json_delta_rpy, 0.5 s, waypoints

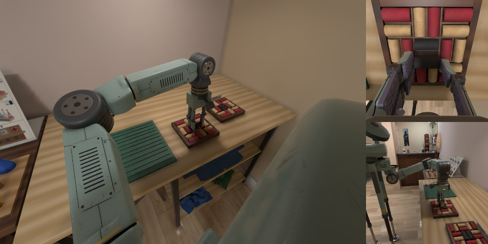R 518 -436 68, 0 0 -100, -26 -97 0, 43. Base. Camera 217 -59 473, 55 -53 -65, -70 -72 0

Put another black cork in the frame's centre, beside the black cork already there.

{"arm": {"position": {"x": 0.3, "y": 0.7, "z": -18.5}, "rotation": {"roll": 0.0, "pitch": 0.0, "yaw": 0.5}, "grip": 0.32}, "base": {"forward": 0.0, "left": 0.3, "turn_left": 0.0}}
